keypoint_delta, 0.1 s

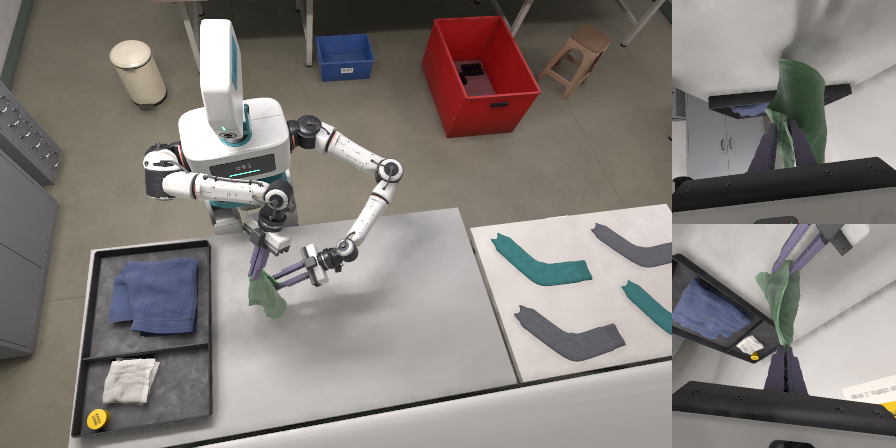R -155 1059 374, -28 82 -50, 74 -14 -65, 3. L -113 1268 421, -88 37 -31, 33 -1 -94, 24. Base. Camera 1429, 6 89 45, 100 -7 0

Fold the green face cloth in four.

R500500500503499497497500503 L500500500492500522508500477 B500500500
